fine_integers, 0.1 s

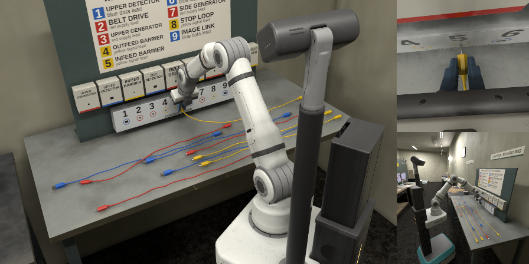R 665 -301 75, 42 -20 -89, -46 -89 -1, 13. Base. Camera -336 871 936, 52 -66 -54, -81 -59 -6
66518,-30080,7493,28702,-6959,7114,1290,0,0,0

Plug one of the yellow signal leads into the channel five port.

67005,-30279,7462,28696,-6959,7132,0,-14,1,2
